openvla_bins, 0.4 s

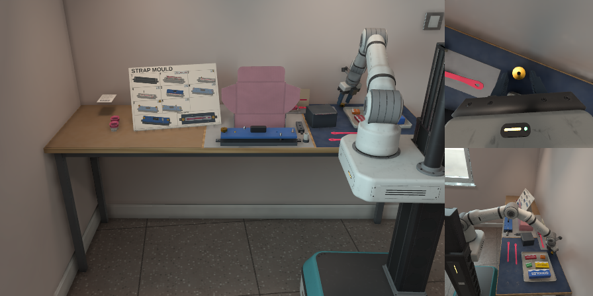R 639 -245 2246, -14 70 70, 91 -20 37, 46. Base. Camera 839, -1 -89 -45

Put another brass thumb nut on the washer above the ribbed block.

127 135 135 128 128 128 106 128 128 128
